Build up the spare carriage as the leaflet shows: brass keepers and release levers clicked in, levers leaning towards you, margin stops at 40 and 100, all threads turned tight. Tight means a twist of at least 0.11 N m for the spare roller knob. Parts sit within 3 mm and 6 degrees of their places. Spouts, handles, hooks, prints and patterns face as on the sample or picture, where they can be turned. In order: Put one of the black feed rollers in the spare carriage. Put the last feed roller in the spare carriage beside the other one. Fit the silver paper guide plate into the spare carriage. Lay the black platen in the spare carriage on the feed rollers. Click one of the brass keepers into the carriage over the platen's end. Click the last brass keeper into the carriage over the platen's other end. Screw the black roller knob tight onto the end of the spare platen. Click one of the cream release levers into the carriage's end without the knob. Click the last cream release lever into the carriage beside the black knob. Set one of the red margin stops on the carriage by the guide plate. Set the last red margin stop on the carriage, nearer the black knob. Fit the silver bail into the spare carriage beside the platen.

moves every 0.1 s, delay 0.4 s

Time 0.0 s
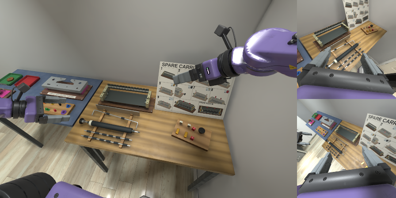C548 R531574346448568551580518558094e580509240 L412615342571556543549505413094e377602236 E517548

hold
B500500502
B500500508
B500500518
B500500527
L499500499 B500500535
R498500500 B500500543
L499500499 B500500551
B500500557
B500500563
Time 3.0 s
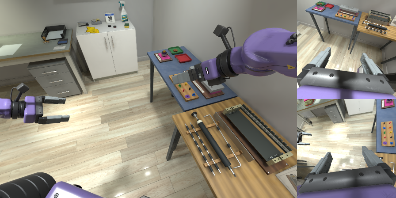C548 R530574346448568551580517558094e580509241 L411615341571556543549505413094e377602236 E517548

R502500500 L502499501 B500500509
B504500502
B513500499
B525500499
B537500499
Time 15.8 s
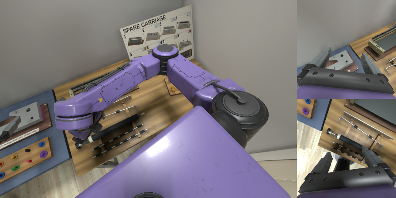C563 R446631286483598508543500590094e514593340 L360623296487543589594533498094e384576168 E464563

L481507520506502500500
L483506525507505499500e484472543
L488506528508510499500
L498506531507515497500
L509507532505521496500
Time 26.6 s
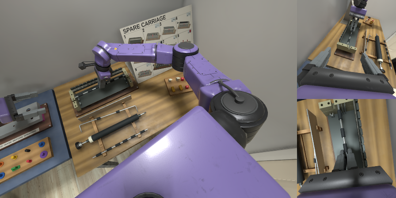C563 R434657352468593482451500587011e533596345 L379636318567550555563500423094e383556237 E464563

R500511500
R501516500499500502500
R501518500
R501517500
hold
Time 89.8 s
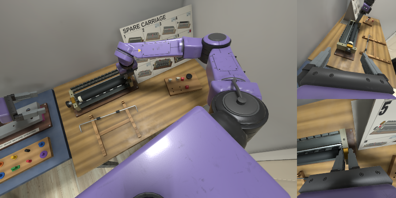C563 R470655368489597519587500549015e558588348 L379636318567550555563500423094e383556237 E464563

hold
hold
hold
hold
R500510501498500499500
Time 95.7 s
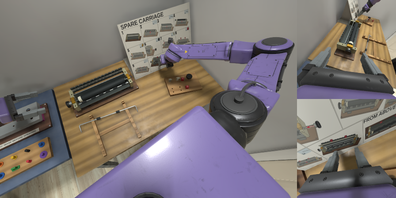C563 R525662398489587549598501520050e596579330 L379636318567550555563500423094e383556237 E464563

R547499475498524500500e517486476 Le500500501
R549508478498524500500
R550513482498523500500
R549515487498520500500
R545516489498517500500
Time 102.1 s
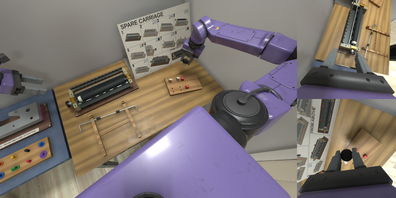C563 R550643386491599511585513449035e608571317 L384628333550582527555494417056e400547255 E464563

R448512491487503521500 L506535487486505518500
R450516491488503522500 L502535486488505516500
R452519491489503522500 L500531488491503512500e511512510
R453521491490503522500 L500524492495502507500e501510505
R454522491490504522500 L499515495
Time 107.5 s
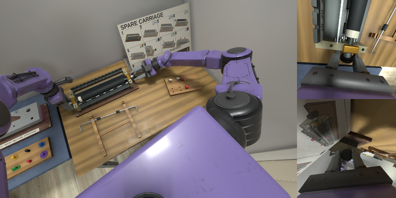C563 R476661372411539477542550424035e579595338 L395663326512599492548487413040e419558271 E464563

L500486499
L497460503
L496460506
L496480506
L499516502
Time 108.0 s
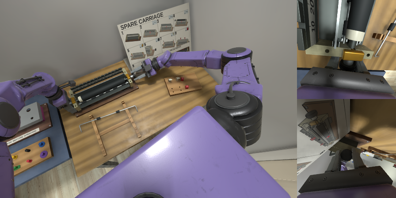C563 R476661372411539477542550424035e579595338 L396672325513599491548486414040e418565272 E464563

L501541498
L502541495
L502522495
L500486499
L498461503
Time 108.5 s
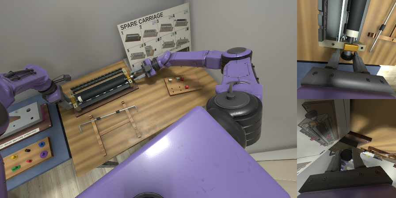C563 R476661372411539477542550424035e579595339 L395662326513599491548486413041e418559271 E464563

R499500499 L496460506
L497480506
L499516502
L501542498
L502542495
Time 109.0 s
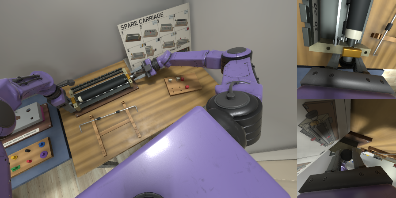C563 R476661372411539476542550424035e579595338 L395667325512599491548486413040e419560271 E464563

L502522495
L500486499
L498460503
L496460506
L496480506
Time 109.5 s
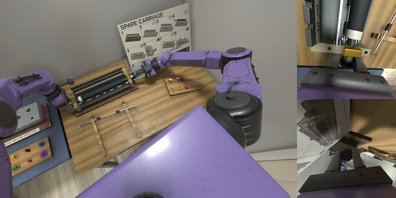C563 R476661372411539477542550424035e579595339 L395671325513599491548486414041e418564272 E464563

L499516502
L501542498
L502541495
L502522495
L500486499
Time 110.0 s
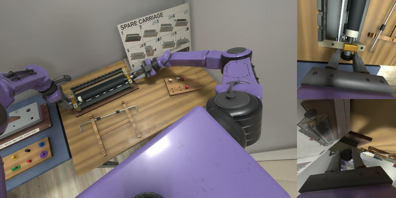C563 R476661372411539477542550424035e579595339 L395661326512599492548487413040e419557271 E464563

R499500500 L498461503
L496460506
L496480506
L498516502
L501542498
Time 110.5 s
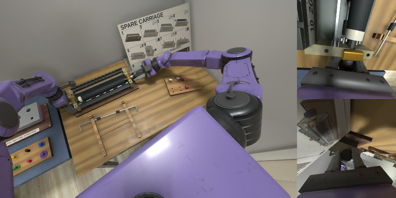C563 R476661372411539476542550424035e579595338 L396671325513599491548486414040e419563272 E464563

L502542495
L502522495
R499501500 L500486499
L498460503
L497460506
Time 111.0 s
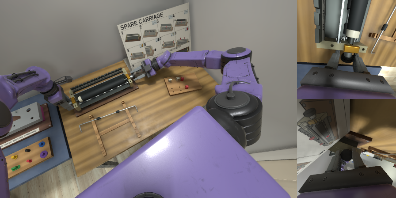C563 R476661372411539477542550424035e579595339 L395666326513599491548486414041e418561272 E464563

L497480507
R499501500 L498517502
L501542498
L502542495
L502522495
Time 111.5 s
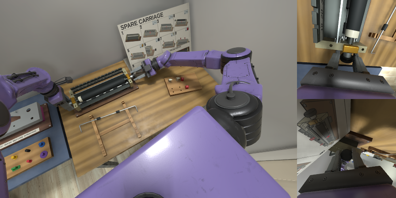C563 R476661372411539477542550424035e579595339 L395663326512599492548487413040e419558271 E464563

L500486499
L498460503
L496460508
L495480508
R499501500 L497517504
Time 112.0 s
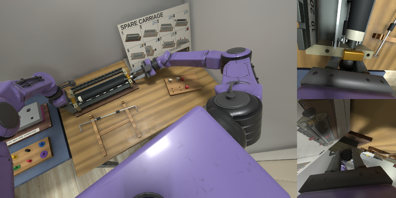C563 R476661372411539477542550424035e579595339 L396672325513599491548486414040e418565272 E464563

L499542500
L500542499
L499527500
hold
hold
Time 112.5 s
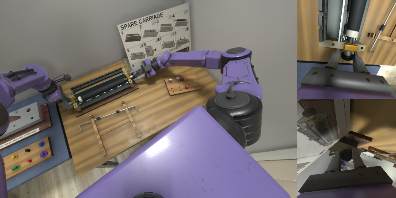C563 R476661372411539477542550424035e579595339 L395662327513599491548486413042e418559272 E464563

hold
hold
L499501500
L500496498
L499476500
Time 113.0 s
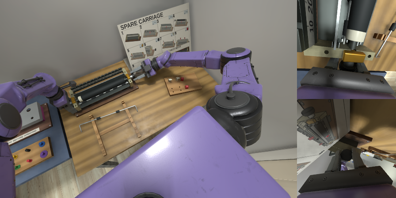C563 R475661372411539477542550424035e578595339 L395673326512599491548486413042e418566273 E464563

L497457503
L496460507
L496481508
L498517504
L500542500
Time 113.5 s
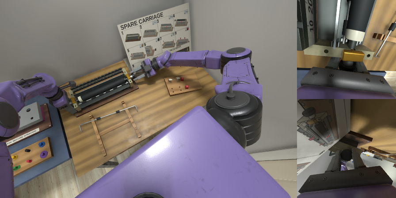C563 R476661372411539476542550424035e579595339 L396671325512599492548487414040e418563272 E464563

L500542499
L499529500
hold
hold
L498507503
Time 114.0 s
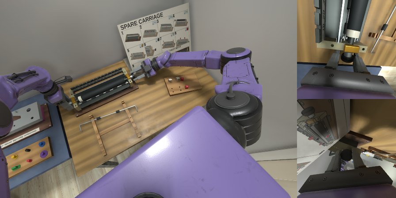C563 R475661373411539477542551424035e578596339 L394666327513599491548486413042e418562272 E464563

hold
R499501501499499499516 L499505502500500500514
L499504500
L500503499
R500500500500500500500 L501499497
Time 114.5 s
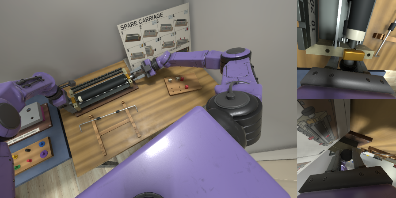C563 R475661373411539477542551425035e578596339 L395672326513599491548486413042e417566273 E464563

hold
hold
hold
hold
hold
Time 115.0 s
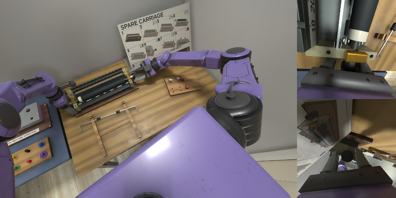C563 R476661372411540476543550424051e579595338 L396673325513599491548486414056e418565271 E464563

hold
hold
hold
R507496502 L499492501
R515491505500500499481 L497481502
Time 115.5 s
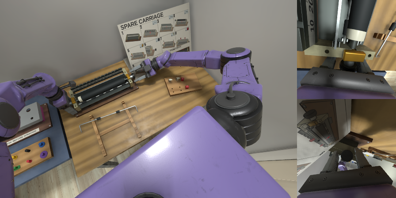C563 R476661372411539476542550424051e579595338 L396672325513599491548486413056e418565272 E464563

R521479509501498496500 L495465503
R523469513502496492500 L495453504
R524459516504494487500 L497446505502499497500
R522461514506492482500 L500446507505498493500
R520463513508491479500 L501452508509497488500
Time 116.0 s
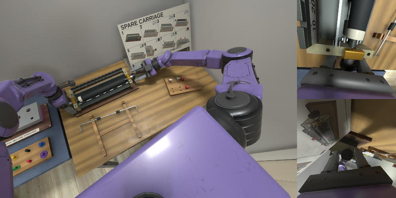C563 R478660372411540476543550424036e580594338 L395670325513599491548486413056e419563271 E464563

R521463513509490478500 L502458508511496485500
R524464511510490478500 L502461506513495483500
R529465510511490479500 L501462504514494482500
R534468507512490479500 L498463501515494482500
R537470505513490480500 L493466497515495482500
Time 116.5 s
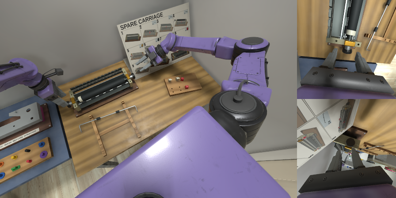C563 R486646378422557472557545432032e584584338 L394650328518598496549488414056e416550267 E464563

R540474502514490480500 L486472491515495483500
R542477500514490481500 L481479486515495483500
R545483497515490482500 L478489483515495483500
R547487495516490482500 L476497482515495483500
R547496491517490483500 L477505483515495483500
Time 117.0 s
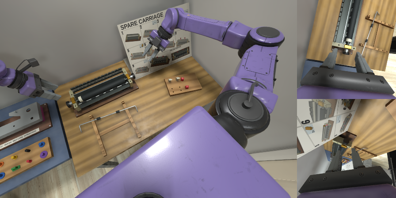C563 R499632381447581474578534448032e587575338 L394634329541589518553492416056e405542256 E464563

R546504489518490484500 L477511484515494484500
R540517487518490485500 L480515486515495485500
R534527487519490486500 L482517487513495487500
R525535487519490486500 L485515490510496490500
R518540489520490487500 L488514492507497493500
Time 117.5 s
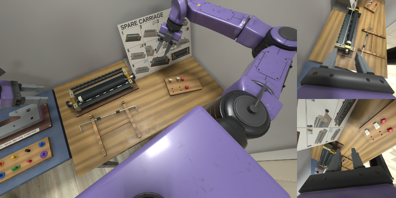C563 R517625380472595488591522466032e595572331 L385630323559571539558497418056e390545242 E464563

R511542492520490489500 L493509495
R507544494520490490500
R504546496519491492500
R503546497517492493500 L500500500
R501540498512495496500
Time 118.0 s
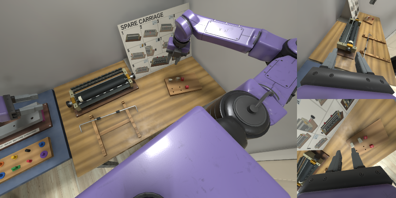C563 R531636375493599513598510483032e604574322 L378636318567552554563500422056e381558234 E464563

R500530499
R500518499502499500500
hold
R500503500
hold
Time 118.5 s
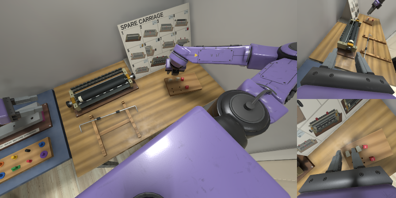C563 R533655374501593537600500497032e604575321 L377637317567550555563500422056e381560233 E464563

hold
hold
hold
hold
hold
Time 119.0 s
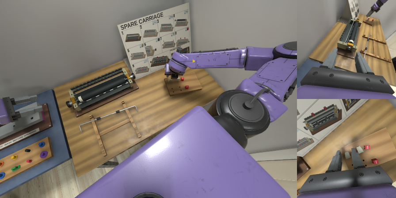C563 R533660374501592539600500498032e603576322 L377637317567550555563500422056e381560233 E464563

hold
hold
hold
hold
hold
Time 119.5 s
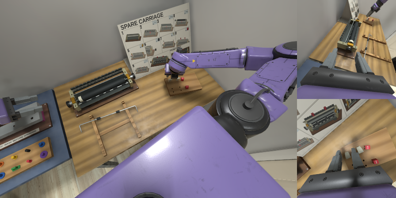C563 R533660374501592539600500498032e604576322 L377637317567550555563500422056e381560233 E464563

R501497496500498500500
R502495493500495500500
R504496491500490500500
R506501492500485500500
R501508499500483500500
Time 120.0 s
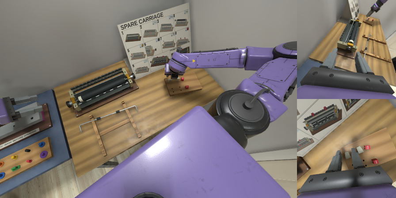C563 R533660374501592539600500498032e604576322 L377637317567550555563500422056e381560233 E464563

R495514506500483500500
R492520508500488500500
R494525506500493500500
R497523502
R499518500
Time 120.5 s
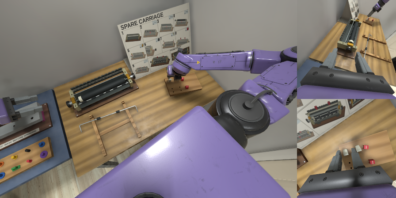C563 R534659371495592539599500512032e607576318 L377637317567550555563500422056e381560233 E464563

R500511499
hold
hold
hold
R500500500500500500468
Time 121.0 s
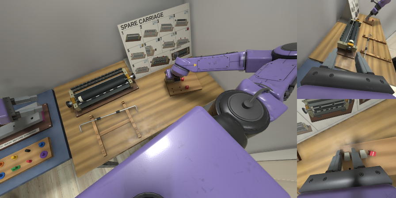C563 R532668373491592538597500523032e604576322 L377637317567550555563500422056e381559233 E464563

hold
hold
hold
R500498500
R500492500
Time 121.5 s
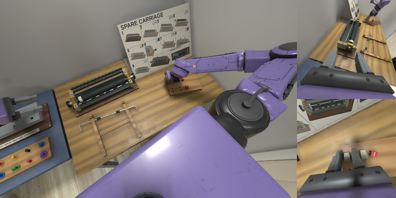C563 R532670373491592538597500523030e603577323 L377637317567550555563500422056e381560233 E464563

R500485500
R500482500
R500483500
R500488500
hold
hold
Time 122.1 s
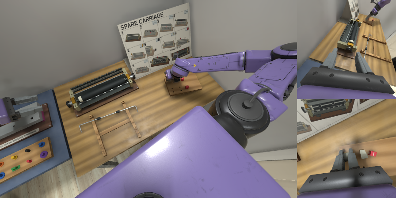C563 R532668373491592538597500523016e604576322 L377637317567550555563500422056e381560233 E464563

hold
R492495500
R482490501
R465483501
R450478501
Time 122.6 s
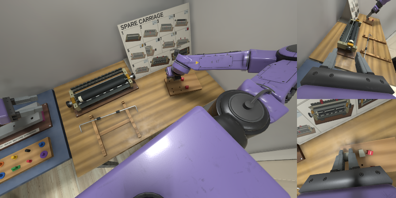C563 R532663373491592538597500523016e605576320 L377637317567550555563500422056e381560233 E464563

R440475499500499500500e464503536
R436475498500498500500e459504537
R435475496500497500500
R434475495500496500500
R434476493500495501500
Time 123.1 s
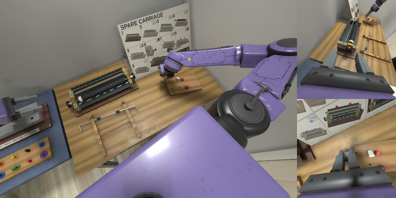C563 R520657374491592538597500523016e600576326 L377637317567550555563500422056e381559233 E464563

R434477491500495501500
R434479488500495501500
R435480484500495500500
R435482480500495500500e441498516
R436483477500495500500
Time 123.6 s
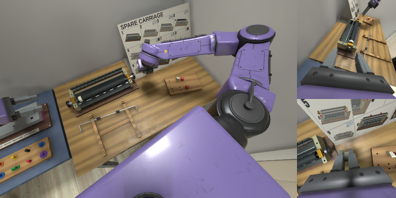C563 R493647372489592537596500528016e582576341 L377637317567550555563500422056e381559233 E464563

R437487473500495500500
R437491471500496501500
R437494470500496501500
R437497470500495501500
R436500471500495500500
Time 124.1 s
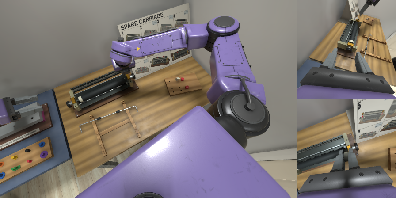C563 R466640365487592536594500534016e558575349 L377637317567550555563500422056e381560233 E464563

R436504472500495500500
R435507475500495501500
R435509477501495501500
R434510480501495501500
R434512481501495501500
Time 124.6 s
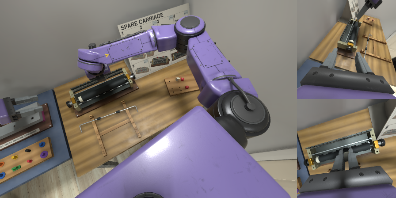C563 R439638352485592535591500540016e532575349 L377637317567550555563500422056e381560233 E464563

R436513484500496501500
R441514486500496501500
R455513491
R470512494
R484512499
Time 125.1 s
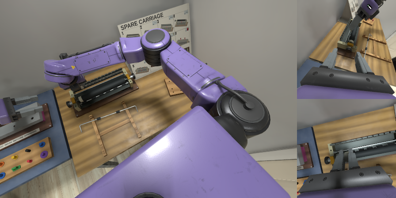C563 R412642343483592534589499546016e506578338 L377637317567550555563500422056e381560233 E464563

R494512501
hold
R500504501
hold
hold
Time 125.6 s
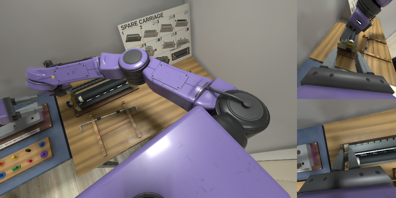C563 R396648340481592534587500549016e490583323 L377637317567550555563500422056e381560234 E464563

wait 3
R500502501
R500504501
R500506501
R501506500
R501504499
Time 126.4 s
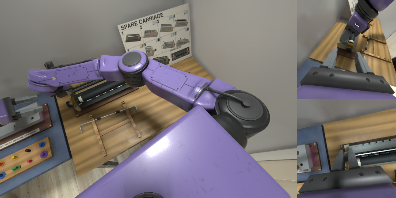C563 R396649340481592534587500549016e489584321 L377637317567550555563500422056e381560233 E464563

R501502498
R501502499
R500502500
hold
hold
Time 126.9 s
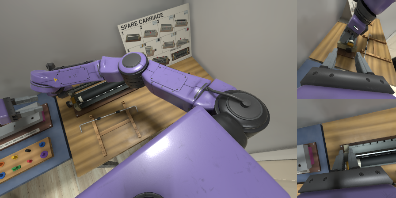C563 R396651340481592534587500549016e489585321 L377637317567550555563500422056e381560233 E464563

R500500500
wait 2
R500505501
R500510501
R499514501499500499500
R499514502
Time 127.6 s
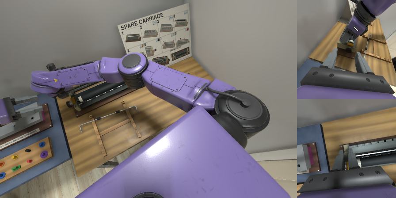C563 R396652340481592534587500549016e489586321 L377637317567550555563500422056e381560233 E464563

R499514502
hold
hold
hold
hold
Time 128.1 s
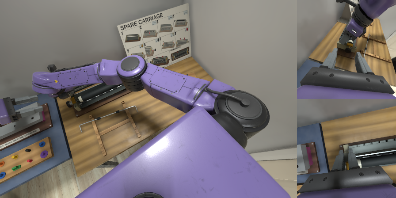C563 R395654341481592534587500549016e487587320 L377637318567550555563500422056e380560234 E464563

R499506502500500500500
R500500501
R500498500
hold
hold
R500499500501500501500
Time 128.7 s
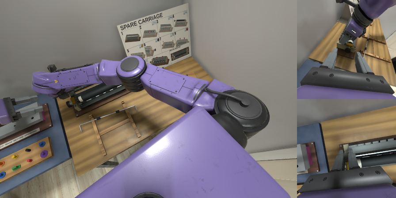C563 R395654341481592534587500549016e487587320 L377637318567550555563501422056e380560234 E464563

hold
hold
hold
hold
R500498500
